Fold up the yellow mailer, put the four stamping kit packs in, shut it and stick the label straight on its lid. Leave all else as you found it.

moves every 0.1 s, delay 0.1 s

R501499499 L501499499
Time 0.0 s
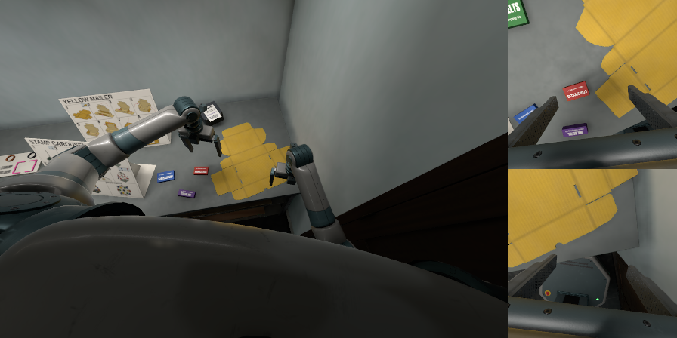C563 R535693324500600500598500483128e565652248 L442679360500600500598500483128e376610306

B499503499
B495510496
B491519491
B486529487
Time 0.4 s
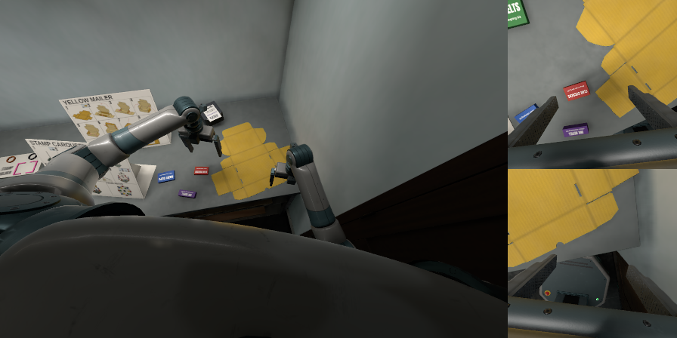C564 R535693324500600500598500483128e564652249 L441679360500600500598500483128e376610306

B482539484
B478547480
B476553477
B474558475
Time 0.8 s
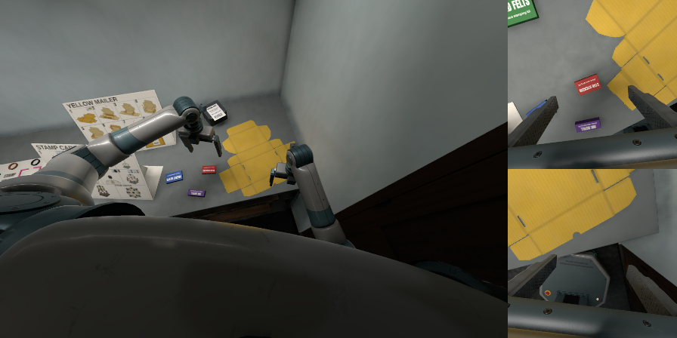C563 R535693324500600500598500483128e567652250 L442678360500600500598500483128e378610306

B472561474
B472563473
B472563473
B473561473
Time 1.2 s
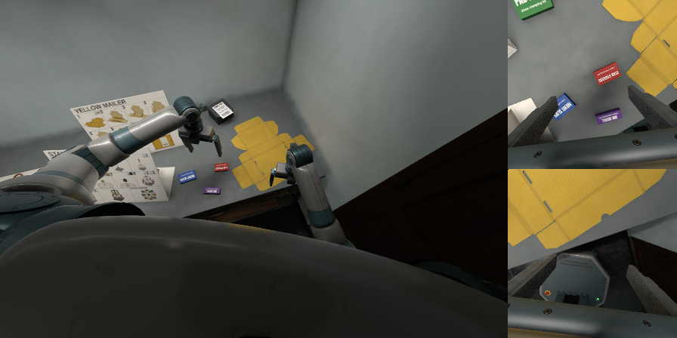C563 R535693324500600500598500483128e568652250 L442679361500600500598500483128e379610306

B474558475
B476553477
B478547480
B482539483
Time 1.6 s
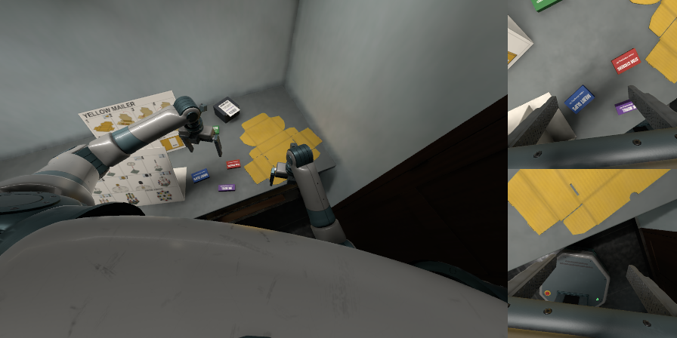C563 R536693324500600500598500483128e568652250 L443679361500600500598500483128e380610306

B486530487
B490520491
B495510495
R502500499
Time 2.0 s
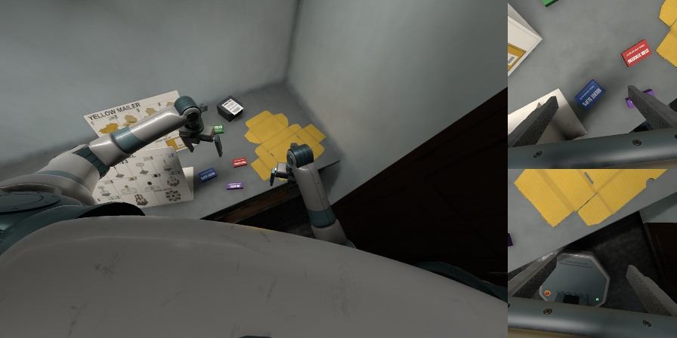C563 R537693324500600500598500483128e567652249 L443679361500600500598500483128e379610307

hold
hold
hold
hold
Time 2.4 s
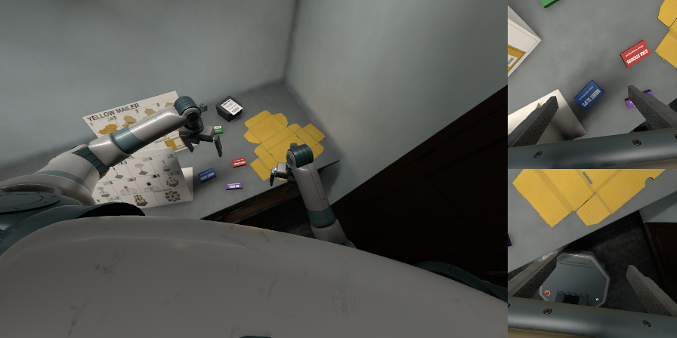C564 R535693324500600500598500483128e564652248 L442679360500600500598500483128e376610306

hold
hold
hold
R503500500501497499460 L505500500501500500490
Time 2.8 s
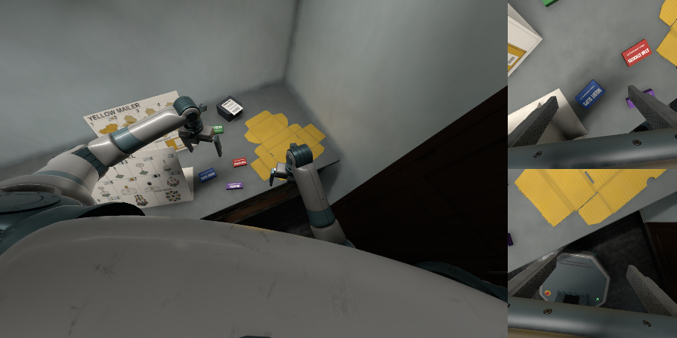C563 R535693324500600500598500483128e565652249 L442679361500600500598500483128e377610306

R511503503506484496460 L524504507505501499500
R521505507511468492460 L547508514509502498500
R530508510515455488475 L567511520512503497500
R533509512517450487500 L576512523514503497500
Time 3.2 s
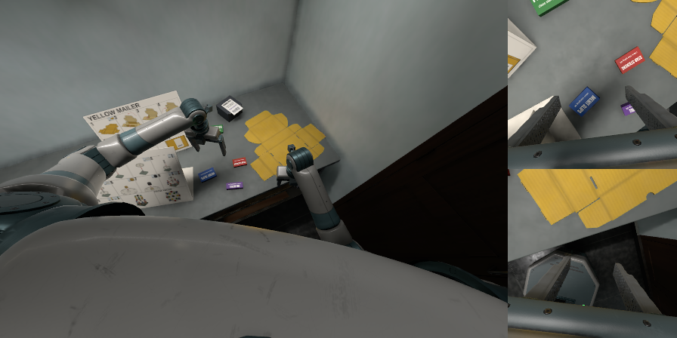C563 R539694326505600508600495503065e571651248 L451681363502600505598499481118e381613307

R532509512518448487500 L578513524514503497500
R530508511518448487500 L576513524515503496500
R528508511518448487500 L576513524515503496500
R528508511518448487500 L575513524515503496500
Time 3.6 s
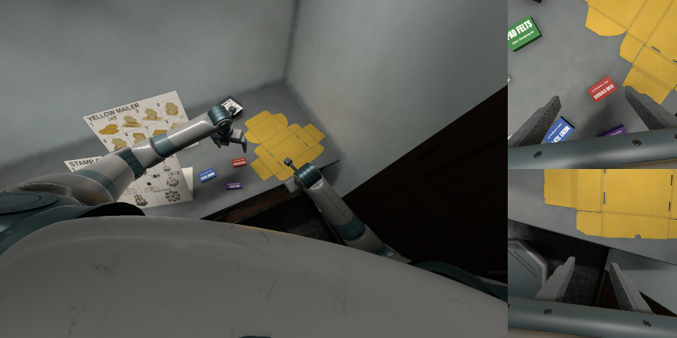C563 R549697330509594532580474555063e593647244 L475685372505598520598499478118e397621312

R527508511518449487500 L576512524515503496500e557516509
R527507511518448487500 L576512524515503496500e557513507
R526507510517448487500 L576512524515503496500e559511506
R525507509517448487500 L576512524515504496500e561510503
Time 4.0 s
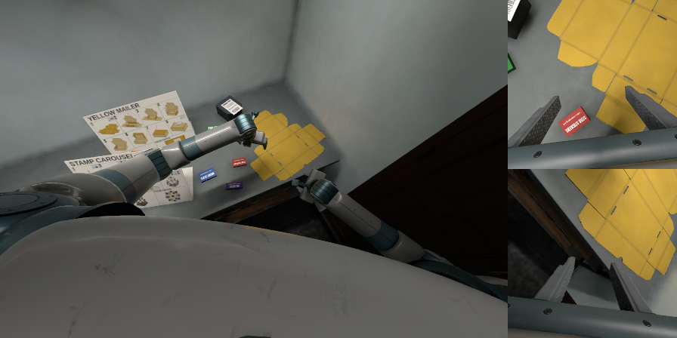C563 R557700334497585552532451581063e616636239 L499690380510593535597499475118e415627315

R524507508518448487500 L575512524515504496500e563508501
R523506507517451488500 L575512524515503496500e564505500
R517503504513465492500 L575512523515503496500e566502498
R510501502507481496500 L571511521514503496500e565499497
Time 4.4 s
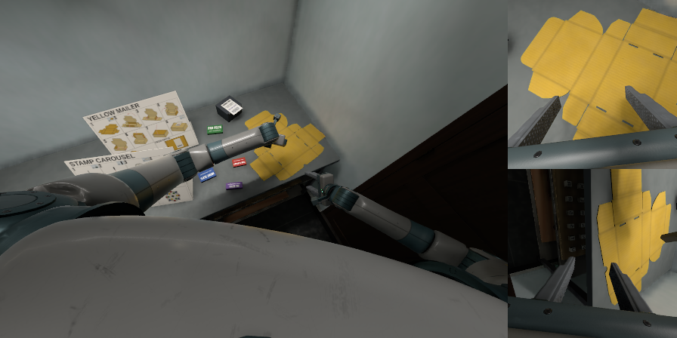C563 R565703337476576561478435573063e634620240 L524694388515586549596500471118e435630316

L551507515511503497500
hold
hold
hold
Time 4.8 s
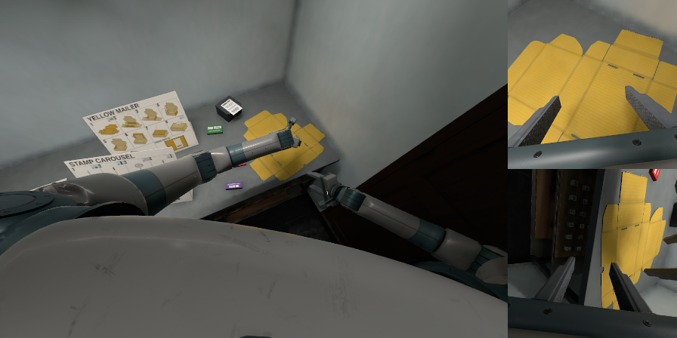C563 R566703337471574561469433567063e638615241 L540696393519579558595501468118e452629315

hold
hold
hold
R499499499
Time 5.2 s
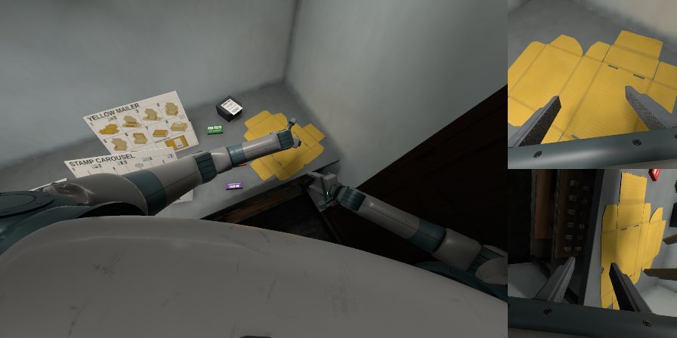C563 R567703337471574561469433568063e639616241 L540697393519579559595501468118e452630315

R498498499
R497498499 L498498499
hold
hold
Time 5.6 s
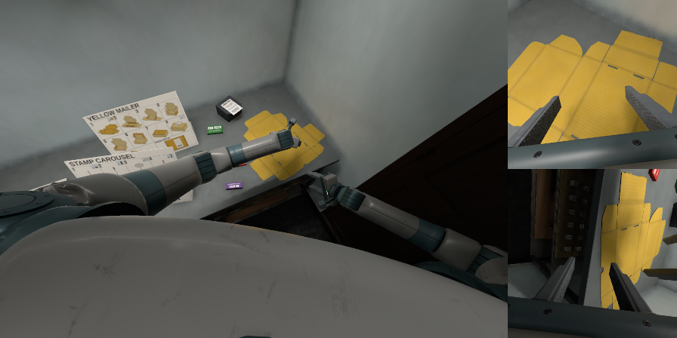C563 R566703337471574561469433568063e639616241 L540697393519579559595501468118e452630315

hold
L499516499
L499532499
L499544499
L499544499
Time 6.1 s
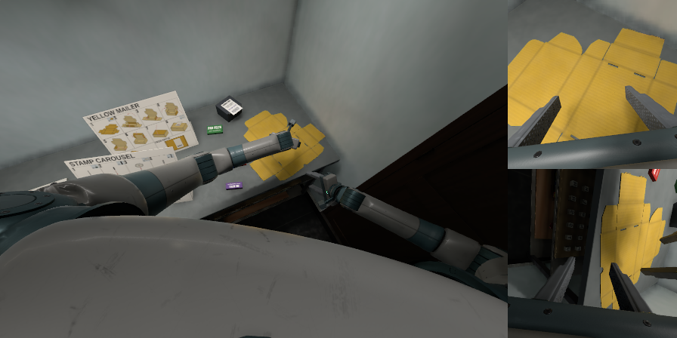C563 R566703337471574561469433568063e638616241 L540701393519579558595501468118e454630314

L499538498
L498530499
L499517499
hold
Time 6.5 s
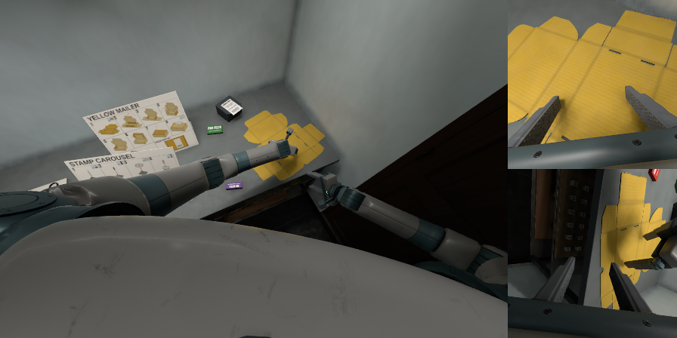C563 R566703337471574561469433568063e638616241 L540714393519579558595501468118e459632311

hold
hold
hold
L495504484499503501500e487504498
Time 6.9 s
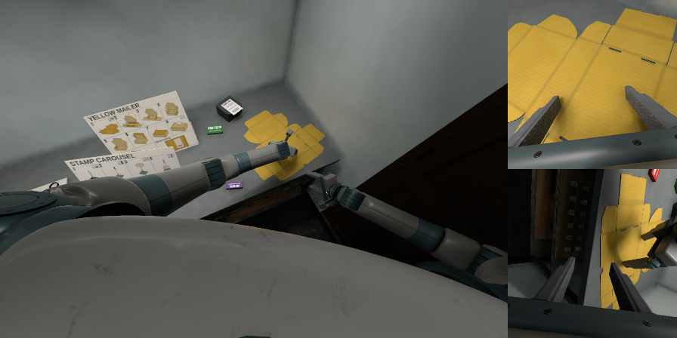C563 R566703338471574561469433567063e639616242 L540715394520578559595500468118e461632311

L493504469499508501500
L490505454499511501500
L489505447499513501500
L489505445498514501500
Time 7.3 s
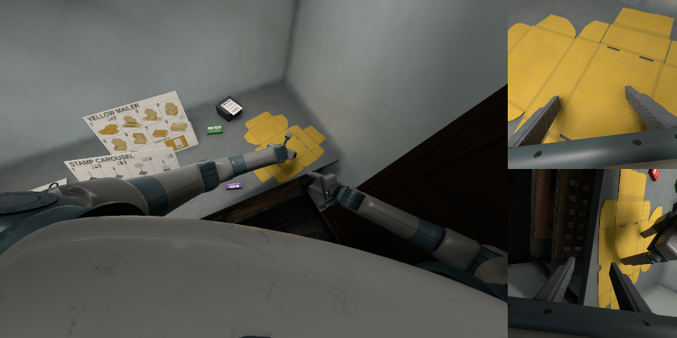C564 R566703337471574561469433568063e638616241 L539715387523578558593500463118e453634308

L489505448499514501500e462510489
L492505462
L494505477
hold
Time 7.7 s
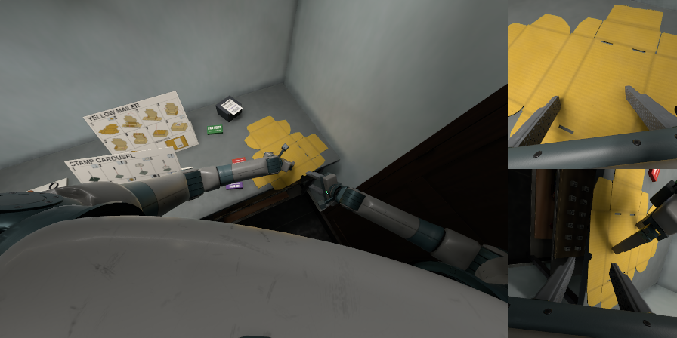C563 R566703337471574561469433567063e639616242 L537715373531577555587500451118e441638304

L497505492498502502500
hold
hold
hold
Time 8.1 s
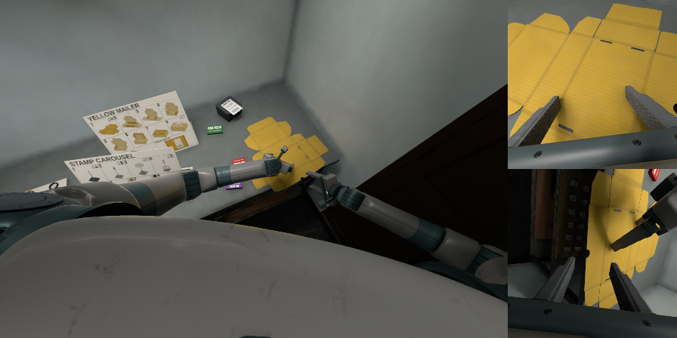C563 R566703337471574561469433568063e639616241 L537715371532578554586500449118e439639304

hold
hold
L496505487499503501500
L495505478499506501500
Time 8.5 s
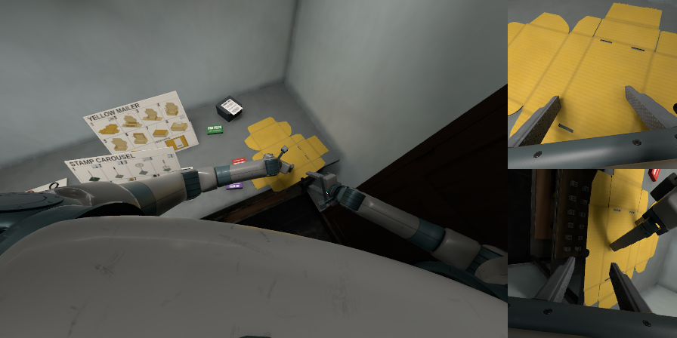C563 R566703337471574561469433568063e639616241 L537715371532578554586500449118e439638304

L494505470499508501500
L493505468498508501500
L494505474498506502500
L495502484
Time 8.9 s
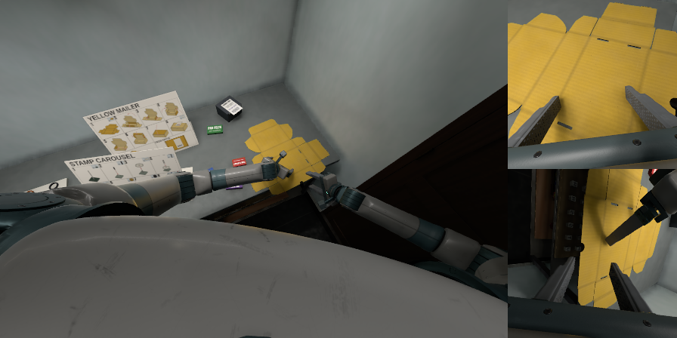C563 R566703337471574561469433567063e639616241 L536715364536578552582500443118e435640302

L495484493
L493465501499502501500e484489516
L487456519501508498500
L477464535503514496500
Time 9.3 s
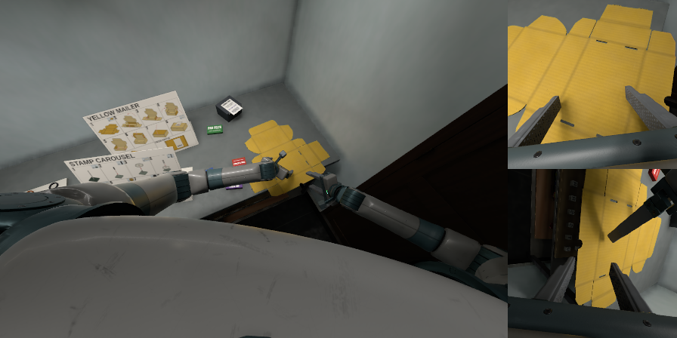C563 R566703337471574561469433568063e638616241 L534709362537578550581500441118e431639302

L468476548505520494500
L464483554505522493500
L463486557506522492500e460446548
L464487556505521492500e471438553
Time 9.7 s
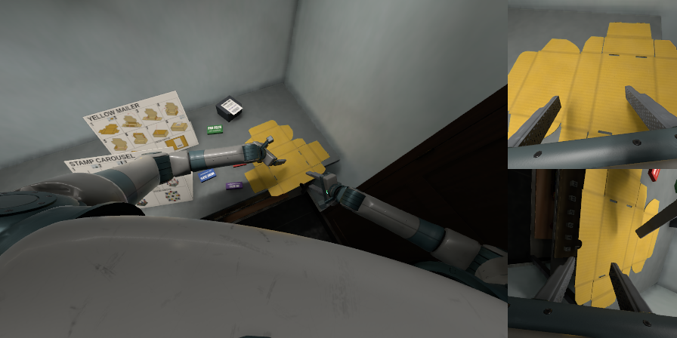C563 R566703337471574561469433568063e639616241 L525702376551574544566499425118e417628314

L468489548505518494500
L474490537504513495500
L481492527503510496500
L483494523502509497500
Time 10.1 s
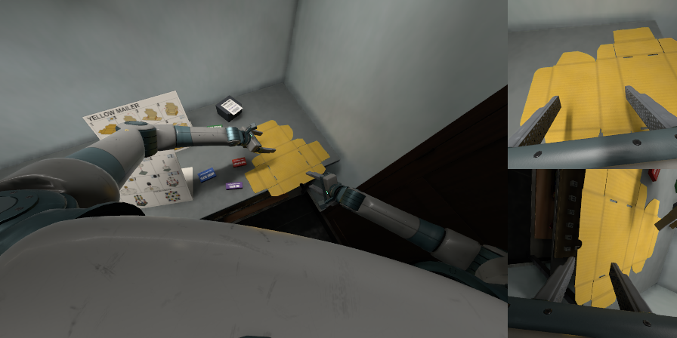C564 R567703337471574561469433568063e639616241 L516699391564567537550499414118e409610329

L484494523502508498500
L486495518502506499500
L491496511
hold
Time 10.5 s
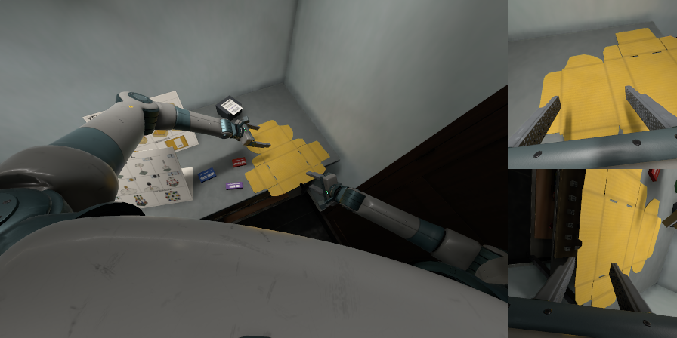C564 R566703337471574561469433568063e639616241 L511697399569565533543500410118e414595340

hold
hold
L499499498
hold
hold
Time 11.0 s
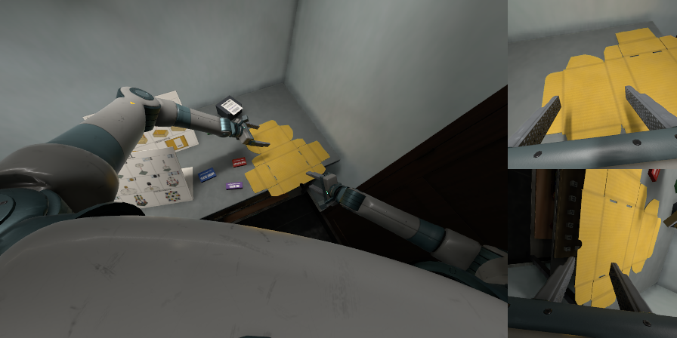C564 R567703337471574561469433568063e639616241 L511697399569565532542500409118e415593342

L499499498
L499499497
hold
hold
hold
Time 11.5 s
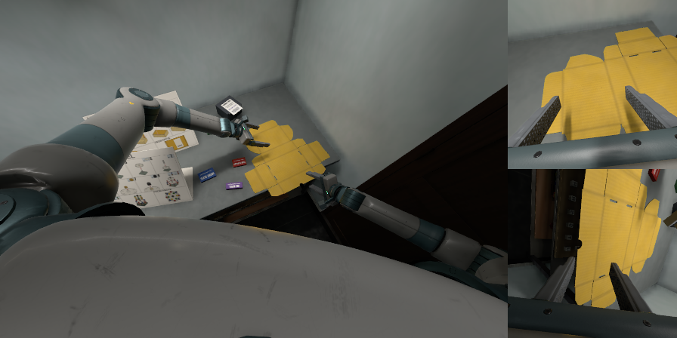C564 R567703337471574561469433568063e639616241 L510697399569565532542500409118e415593342

R501519502500498500500 L503514499500499500500
R502537506500497500500 L505528500500497500500
R501548511500497499500 L506539499
R499544517500497499500 L506540500500497500500
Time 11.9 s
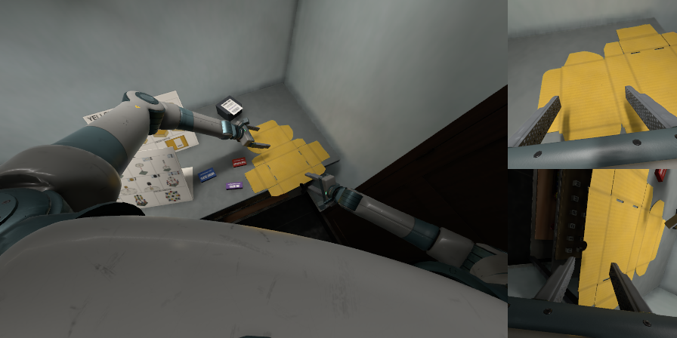C563 R567710339470574560468433567063e637617242 L512702399569565533544500410118e417595341

R491529526 L503536500
R485510533 L501531499
R485481530500500500500 L499520499
R489455521 L499510499
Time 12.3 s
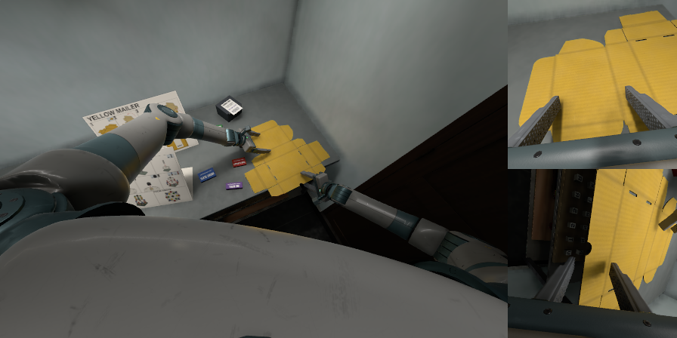C564 R564719347469574560466433566063e630622250 L513714399568565534545500411118e427604338

R491438515
R489431518
R487432524 L498505497500500501500
R485437528
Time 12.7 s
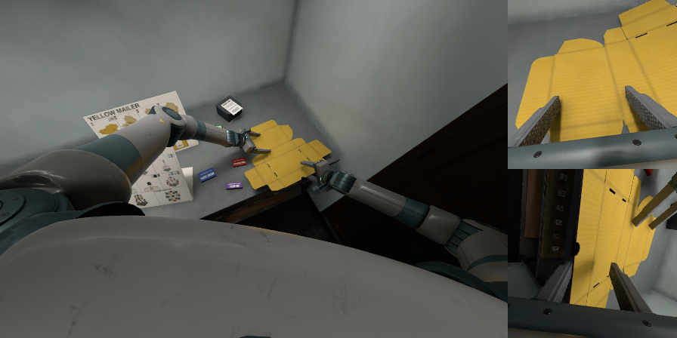C563 R561700354470574560466433566064e634616257 L513715400569564535545499411118e430605338

R488455522
R492474512
hold
hold
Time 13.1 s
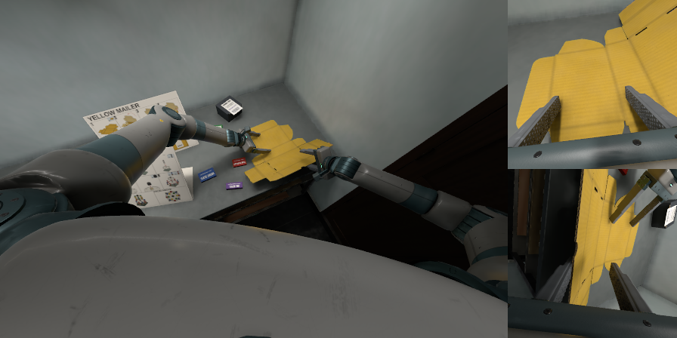C563 R558687359469575559466433566064e637610263 L513714400569563534545499411118e430605338

hold
hold
R499499500500500500460
R500499500500500500460
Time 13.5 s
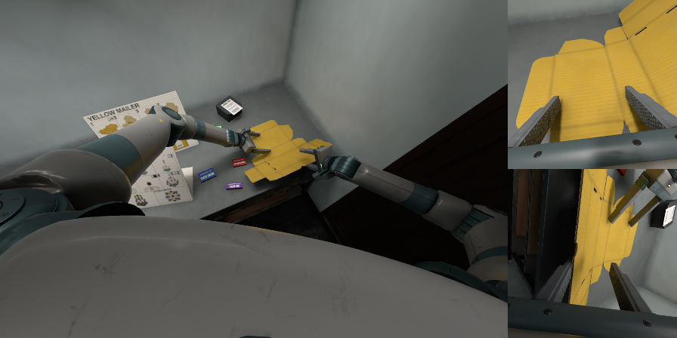C563 R558686360469574560466433566064e637610264 L513714400569563534545499411118e429605338

R500499500500500500460
R500499500500500500477
hold
hold
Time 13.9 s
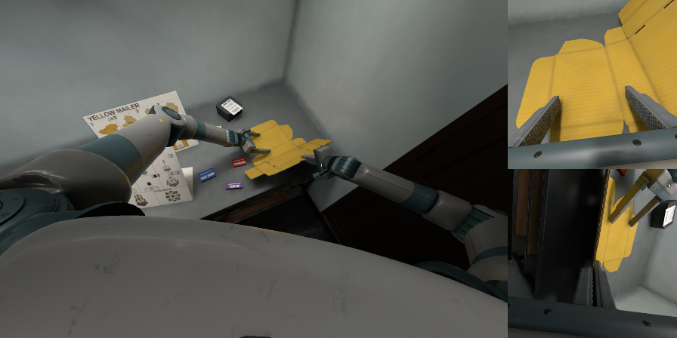C563 R558686360469574559466433566002e637609264 L513714400569563534545499411118e430605338

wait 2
R497494507494501497500e494497518
R492486519484501492500e481493545
R485477531473501486500e464489574
R480474540466501483500e445481596 Le506501500
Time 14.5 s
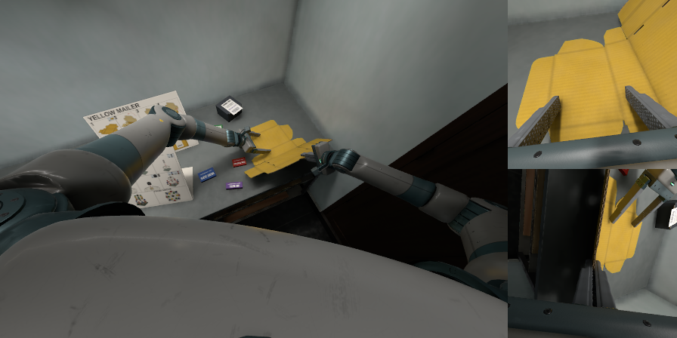C563 R557684363473581552463441572002e635609269 L513714400569564535545499411118e429605339

R477475543464501482500
R477480542467501483500
R478484540470501484500
R481489534475502487500
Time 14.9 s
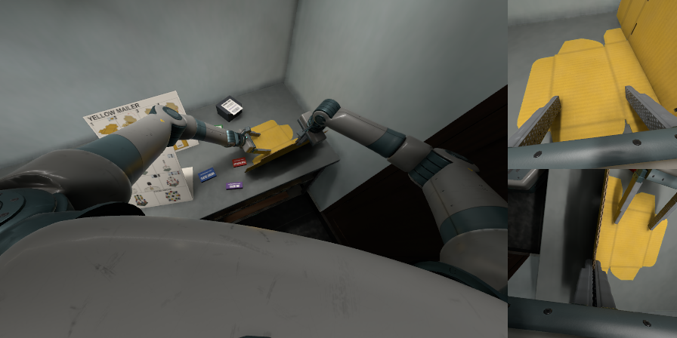C563 R550678376490598518454480587002e617601298 L513715400569563535545500411118e430605338

R484492528481502490500
R487496523486502492500
R489498520488502494500
R489499520489502494500 L499505496
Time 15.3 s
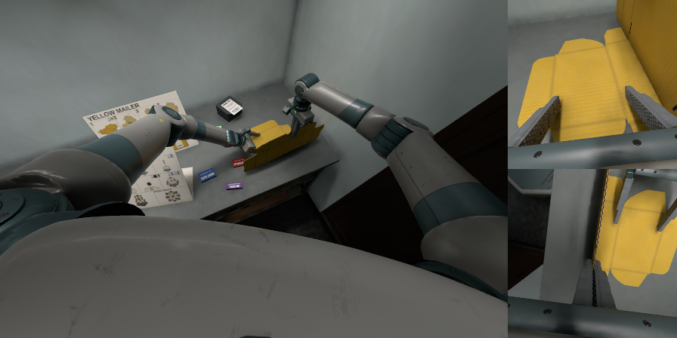C564 R545676385502600495453506588002e593594317 L513715400569563535545500411118e430605338

R490498517490502495500 L495501495
R493498511493501496500 L484489489
L471477483
R499498500 L459470477499500503500
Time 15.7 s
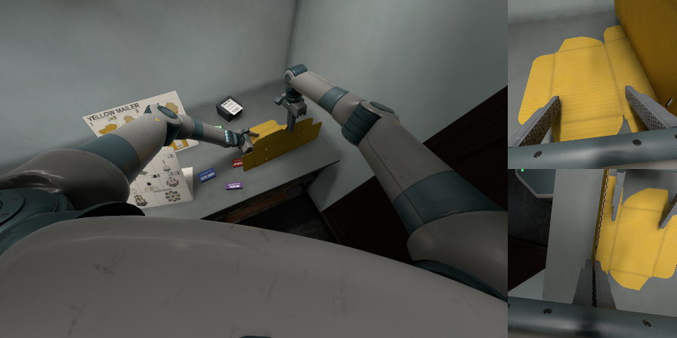C564 R542676390508598484455518587002e571589324 L511714397568564534545500411118e427604337

L452470473499500504500
L448476469498500505500
R503499493500501500500 L453482470497501504500
R509500481500502500500 L470490475496502501500
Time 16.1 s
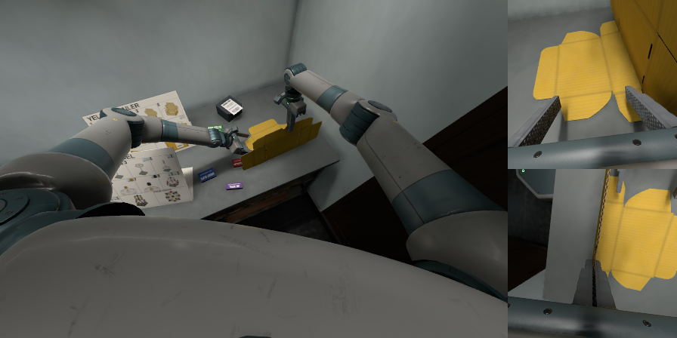C564 R542675390508598484455518587002e570588325 L495705390565568534546500411118e402601332

R515501466500503500500 L487496483496503499500
R521505453500504501500 L499500486495504497500
R524509445501505501500 L503500488495505496500e529469530
R523516441502505501500 L502500488495505496500
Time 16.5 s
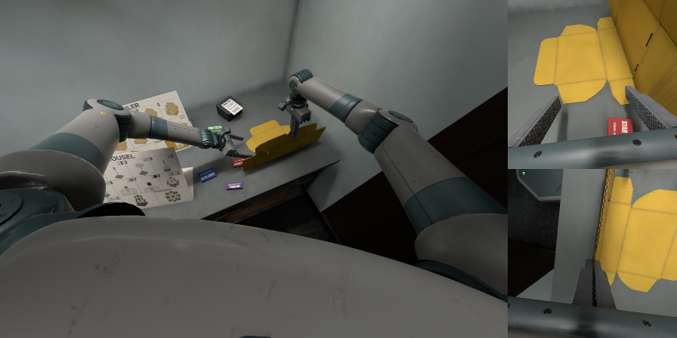C564 R546676380507599485458517589002e584592320 L490704384567569528543496410118e396595332

R519523441503505501500 L500500488494505496500
R516533443503505501500e543525463 L500501488494505496500
R512543447504505501500e534526463 L501502488494505496500
R508550455504506502500 L501502488494505496500e518497508
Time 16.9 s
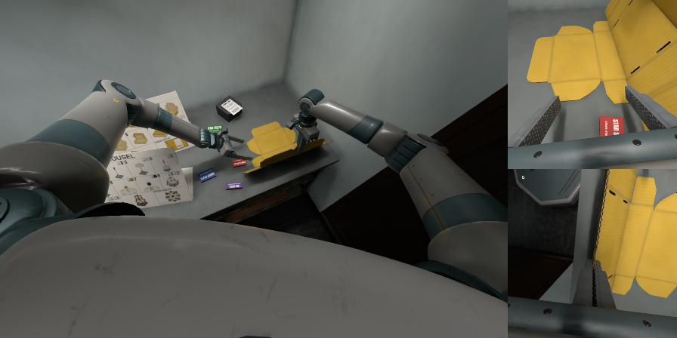C563 R552682363504599489462512592002e603600309 L489704381572567520537488408118e404587341

R506554460504506501500 L501502488494505496500e515501505
R503557466504506501500 L502501487494505496500e513504503
R500559471505505501500 L501501487494505496500e513505502
R499546480504504501500 L501500489495504496500
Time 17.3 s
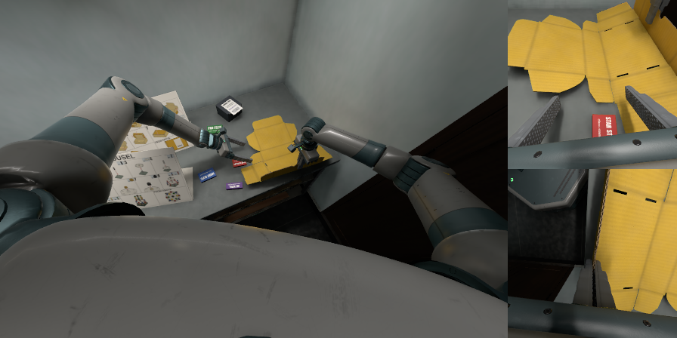C564 R554700350502600494468506595002e611609297 L490705377576564512532480407118e408586342

R499528488
hold
L500500499
hold
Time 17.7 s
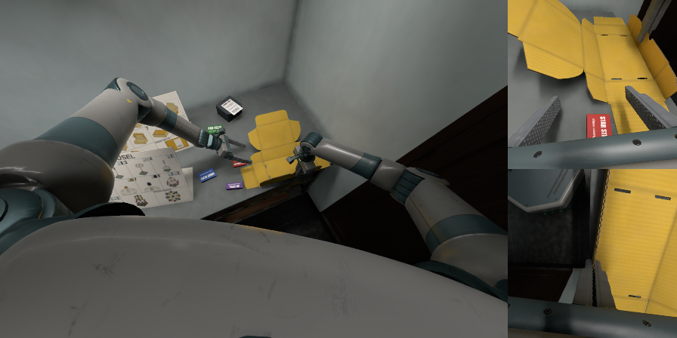C564 R554710347500600497471503596002e611614291 L490706375578562507528476407118e410588343

hold
hold
hold
L501498499
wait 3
L518508513501499497460e517523495
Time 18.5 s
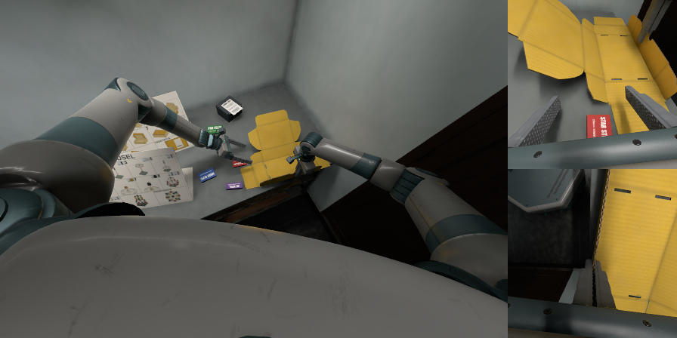C564 R554710347500600497471503596002e611615291 L490706375578562507528476407118e410587342

L536515527502498494460e534543488
L555517531502499494466e549551486
L561513525e551543486
L553507502e529529489
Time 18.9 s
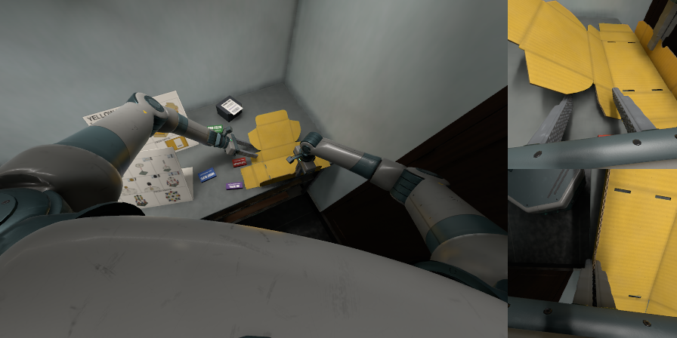C564 R554710347501600497471503596002e611614291 L502710383581558509528476407072e418597340

L540503479
L528500462
L522499457
R499499499 L514498468
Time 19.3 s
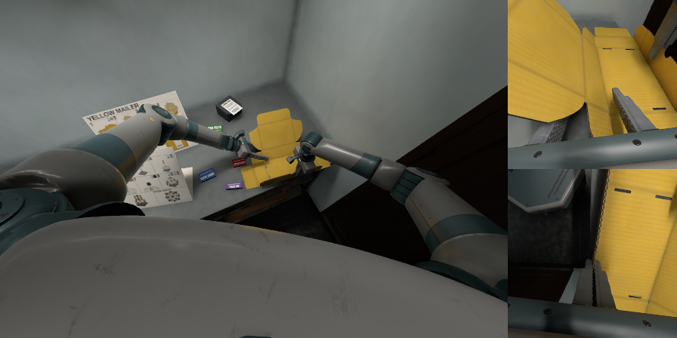C564 R554709347501600497471503596002e610614291 L515711377581558509528476407072e423604337

L509499481
hold
hold
hold
